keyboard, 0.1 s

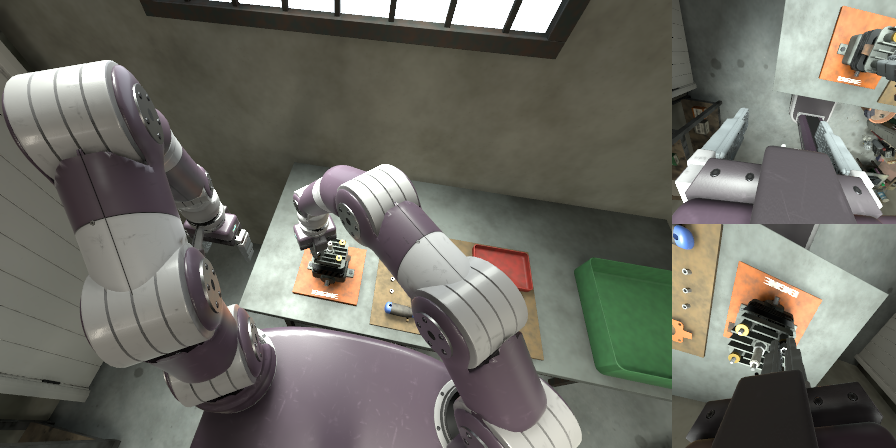R -50 750 405, 0 100 0, -93 0 -37, 9. L -250 636 346, 0 100 0, 98 0 -21, 94. Base. Camera 1725, 0 84 55, 100 0 0

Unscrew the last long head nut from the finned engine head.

R> e12 z10
